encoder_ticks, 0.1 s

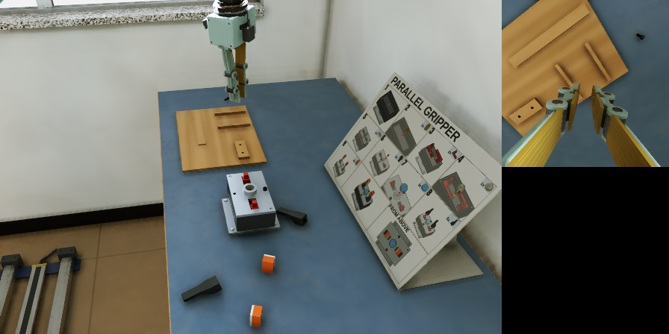R joints -39 55 63 -2 58 -98, 825 630 113, 7 2 -100, 67 74 6, 22. Torso joints 22. Camera 628 -513 710, 16 78 -60, 98 -20 1
1606,2668,2769,2029,2712,934,22,22

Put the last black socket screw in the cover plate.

1582,2697,2709,2030,2722,706,22,22
